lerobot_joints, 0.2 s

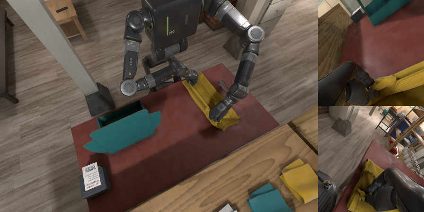R joints 46 33 -86 125 45 -57 4, 230 25 30, 0 0 -100, 7 100 0, 0, tips 14 39 125, 22 51 126, 2 49 125, -13 47 122, -28 49 109. L joints 74 20 -98 66 108 -42 -46, 522 8 33, 0 0 -100, -18 98 0, 0, tips 16 -38 125, 21 -52 126, 7 -50 127, -12 -47 122, -28 -48 110. Torso joints 339. Base. Camera 771 -428 932, -45 17 -88, 44 90 -5
{"right_j1.pos": 46.0, "right_j2.pos": 32.6, "right_j3.pos": -86.2, "right_j4.pos": 124.9, "right_j5.pos": 44.7, "right_j6.pos": -57.2, "right_j7.pos": 4.1, "right_grip.pos": 0, "right_thumb_x.pos": 14.1, "right_thumb_y.pos": 39.1, "right_thumb_z.pos": 124.7, "right_index_x.pos": 22.2, "right_index_y.pos": 51.5, "right_index_z.pos": 126.0, "right_middle_x.pos": 2.4, "right_middle_y.pos": 48.9, "right_middle_z.pos": 124.8, "right_ring_x.pos": -12.8, "right_ring_y.pos": 47.1, "right_ring_z.pos": 122.0, "right_little_x.pos": -28.0, "right_little_y.pos": 48.8, "right_little_z.pos": 109.2, "left_j1.pos": 74.3, "left_j2.pos": 19.8, "left_j3.pos": -97.8, "left_j4.pos": 66.2, "left_j5.pos": 108.0, "left_j6.pos": -42.3, "left_j7.pos": -46.3, "left_grip.pos": 0, "left_thumb_x.pos": 16.0, "left_thumb_y.pos": -37.5, "left_thumb_z.pos": 125.0, "left_index_x.pos": 21.3, "left_index_y.pos": -52.3, "left_index_z.pos": 126.1, "left_middle_x.pos": 6.5, "left_middle_y.pos": -50.2, "left_middle_z.pos": 126.6, "left_ring_x.pos": -12.5, "left_ring_y.pos": -46.9, "left_ring_z.pos": 121.9, "left_little_x.pos": -28.0, "left_little_y.pos": -48.4, "left_little_z.pos": 109.5, "t1.pos": 338.6, "forward.pos": 0.0, "left.pos": 0.0, "turn_left.pos": 0.0}

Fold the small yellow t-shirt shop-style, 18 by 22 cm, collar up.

{"right_j1.pos": 46.0, "right_j2.pos": 32.1, "right_j3.pos": -86.1, "right_j4.pos": 124.7, "right_j5.pos": 44.6, "right_j6.pos": -57.4, "right_j7.pos": 4.2, "right_grip.pos": 0, "right_thumb_x.pos": 17.6, "right_thumb_y.pos": 60.6, "right_thumb_z.pos": 114.2, "right_index_x.pos": 20.3, "right_index_y.pos": 41.5, "right_index_z.pos": 120.5, "right_middle_x.pos": 3.4, "right_middle_y.pos": 49.9, "right_middle_z.pos": 122.8, "right_ring_x.pos": -12.8, "right_ring_y.pos": 54.1, "right_ring_z.pos": 122.5, "right_little_x.pos": -29.0, "right_little_y.pos": 56.3, "right_little_z.pos": 110.7, "left_j1.pos": 74.2, "left_j2.pos": 20.1, "left_j3.pos": -97.7, "left_j4.pos": 66.2, "left_j5.pos": 108.1, "left_j6.pos": -42.4, "left_j7.pos": -46.5, "left_grip.pos": 0, "left_thumb_x.pos": 18.0, "left_thumb_y.pos": -59.5, "left_thumb_z.pos": 114.0, "left_index_x.pos": 20.3, "left_index_y.pos": -44.8, "left_index_z.pos": 121.6, "left_middle_x.pos": 4.5, "left_middle_y.pos": -47.2, "left_middle_z.pos": 122.6, "left_ring_x.pos": -13.0, "left_ring_y.pos": -53.9, "left_ring_z.pos": 122.4, "left_little_x.pos": -29.0, "left_little_y.pos": -56.4, "left_little_z.pos": 110.5, "t1.pos": 338.6, "forward.pos": -0.1, "left.pos": 0.1, "turn_left.pos": 0.0}
